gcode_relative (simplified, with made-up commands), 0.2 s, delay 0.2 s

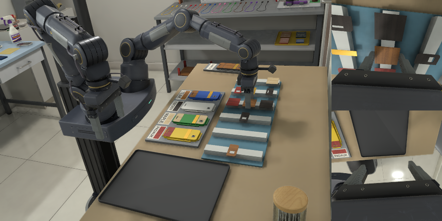R 340 -466 228, 0 0 -100, 1 -100 0, 110. L 646 57 35, 0 0 -100, 1 -100 0, 61. Base. Camera 866 -1118 712, -40 77 -50, 91 38 -14

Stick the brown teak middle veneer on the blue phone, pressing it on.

T2 G91 G1 X-14.7 Y3.7 Z14.1 A0.0 B0.0 C0.0 S56.4
